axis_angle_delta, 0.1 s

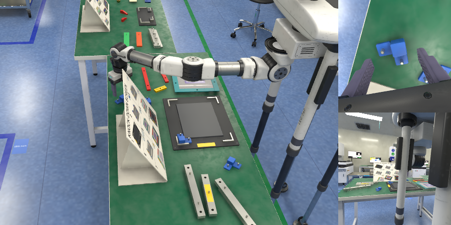R 891 -218 865, 0 0 -100, -81 -58 0, 72. Base. Camera 919 1155 1905, -15 -74 -65, -99 16 5

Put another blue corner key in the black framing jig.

position: 0.3 0.0 0.0; rotation: 0.36 0.06 -0.93 0.9
base: 0.0 0.0 0.0
